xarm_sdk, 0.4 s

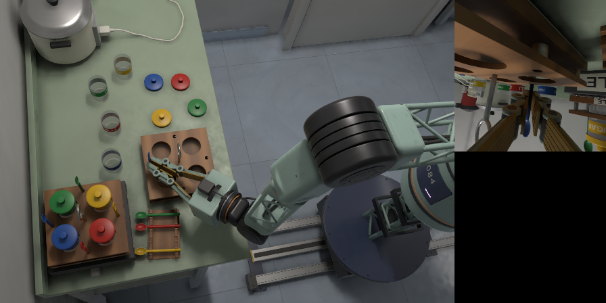R 940 -177 79, 68 -68 -29, 70 71 0, 6. Camera 966 273 1267, -18 -36 -92, -97 20 12
arm.set_servo_cartesian([940.2, -177.0, 78.9, -179.7, 73.3, 135.5])
arm.set_gripper_position(31)

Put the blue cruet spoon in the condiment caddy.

arm.set_servo_cartesian([940.0, -177.0, 78.9, -179.8, 73.2, 135.4])
arm.set_gripper_position(119)
